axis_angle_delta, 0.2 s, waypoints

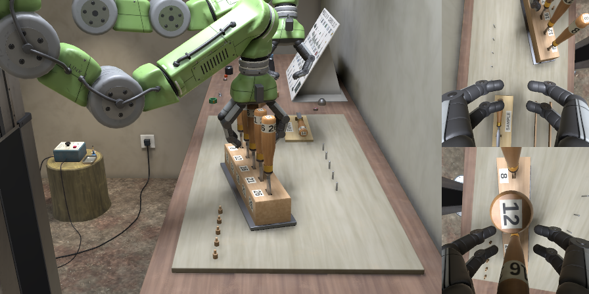R 464 29 135, -1 5 -100, 97 25 0, 60, tips 18 -38 139, 18 38 139, -18 38 139, -18 -38 139. L 546 271 200, 1 -34 -94, -100 -3 0, 35, tips 18 25 131, 18 -25 131, -18 -25 131, -18 26 131. Base. Camera 472 -993 535, -7 92 -38, 100 6 -3

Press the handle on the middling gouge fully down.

right position: 0.6 0.0 5.0; gripper: 5.9; thumb: 0.0 0.0 0.0; index: 0.0 0.0 0.0; middle: 0.0 0.0 0.0; ring: 0.0 0.0 0.0
left position: 0.0 0.0 0.0; rotation: 1.00 0.05 -0.01 0.1; gripper: 3.4; thumb: 0.0 -0.1 0.0; index: 0.0 0.1 -0.1; middle: 0.0 0.0 0.0; ring: 0.0 0.0 -0.1
base: -0.1 -0.1 0.0
